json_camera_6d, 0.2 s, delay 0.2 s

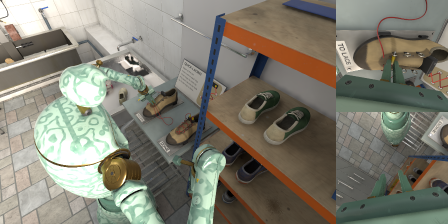R 88 274 674, -15 65 75, 14 -74 66, 34. L -105 -70 1260, 40 55 73, 83 -56 -3, 7. Base. Camera 974, -2 -67 -74
{"right": {"position": [0.088, 0.274, 0.674], "rotation": [-0.978, -0.205, -0.020, 0.141, -0.736, 0.663], "gripper": 0.034}, "left": {"position": [-0.105, -0.070, 1.260], "rotation": [-0.394, -0.621, 0.678, 0.827, -0.561, -0.033], "gripper": 0.007}, "base": [0.000, 0.000, 0.000]}

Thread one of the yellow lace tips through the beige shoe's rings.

{"right": {"position": [0.088, 0.274, 0.675], "rotation": [-0.978, -0.205, -0.026, 0.137, -0.738, 0.661], "gripper": 0.034}, "left": {"position": [-0.108, -0.075, 1.266], "rotation": [-0.391, -0.622, 0.678, 0.829, -0.558, -0.034], "gripper": 0.000}, "base": [0.000, 0.000, -0.001]}
